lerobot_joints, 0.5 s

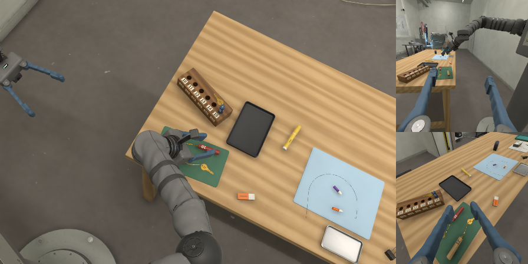R joints 101 15 -118 95 -161 93 81, 689 -94 180, 73 -27 -63, -30 -95 6, 44. L joints -5 40 27 103 -88 108 -109, 413 335 226, 25 -96 -7, -96 -24 -11, 124. Camera 270 -279 1286, 36 19 -91, 72 -68 14
{"right_j1.pos": 101.4, "right_j2.pos": 15.2, "right_j3.pos": -117.9, "right_j4.pos": 94.8, "right_j5.pos": -160.6, "right_j6.pos": 93.3, "right_j7.pos": 80.9, "right_grip.pos": 35, "left_j1.pos": -5.1, "left_j2.pos": 40.0, "left_j3.pos": 26.8, "left_j4.pos": 102.5, "left_j5.pos": -88.3, "left_j6.pos": 108.5, "left_j7.pos": -109.5, "left_grip.pos": 100}

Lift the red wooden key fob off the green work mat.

{"right_j1.pos": 88.5, "right_j2.pos": -3.7, "right_j3.pos": -123.5, "right_j4.pos": 53.6, "right_j5.pos": -152.4, "right_j6.pos": 92.8, "right_j7.pos": 87.0, "right_grip.pos": 35, "left_j1.pos": -5.1, "left_j2.pos": 39.9, "left_j3.pos": 26.8, "left_j4.pos": 102.6, "left_j5.pos": -88.3, "left_j6.pos": 108.5, "left_j7.pos": -109.5, "left_grip.pos": 100}
